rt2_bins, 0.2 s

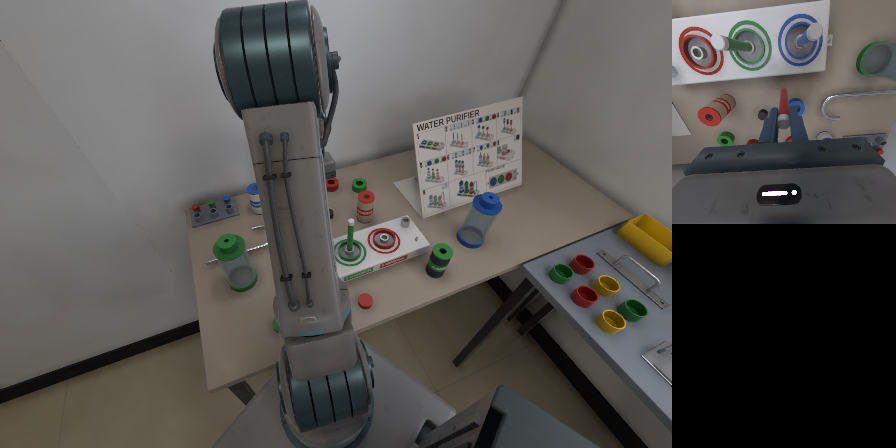R 375 -334 1041, -1 0 -100, 50 87 0, 15. Base. Head -52 49. Camera -29 88 1610, 40 -52 -75, -79 -61 0

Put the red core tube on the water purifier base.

0 94 109 131 128 128 128 254 128 128 128 128 128
